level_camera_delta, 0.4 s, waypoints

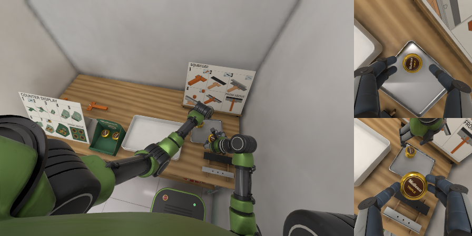R 195 719 315, 2 80 60, 87 -30 38, 51, tips 0 -34 145, 12 34 146, -12 35 147. L 161 828 514, -14 96 24, 87 0 49, 67, tips 0 43 145, 12 -41 147, -12 -41 147. Base. Head 12 58. Camera 921, 0 85 53, 100 0 0

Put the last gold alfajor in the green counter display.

R500500500500500500485t500509499i500494499m500492499 L500530500501500500501t500500500i500500500m500500500 B500500500
